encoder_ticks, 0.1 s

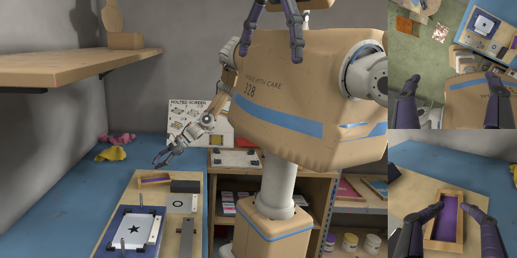R joints -46 49 -8 95 16 -1 141, 249 -489 95, 79 -5 -61, -6 -100 -1, 30, tips 0 -24 146, 0 23 147. L joints 165 16 -106 105 -83 71 -99, 219 177 624, 0 0 -100, 0 -100 0, 126, tips 0 75 146, 0 -74 147. Torso joints 697. Base. Camera 531 573 644, -38 -87 -33, -92 39 2
1520,2608,1954,3125,2233,2042,3657,30,0,-24,146,0,23,147,3924,2234,840,3239,1104,2855,924,126,0,75,146,0,-74,147,697,0,0,2048

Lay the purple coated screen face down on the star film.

1534,2581,1952,3074,2238,2059,3664,29,0,-23,146,0,22,147,3924,2234,840,3239,1103,2855,924,126,0,75,146,0,-74,147,697,0,0,2048
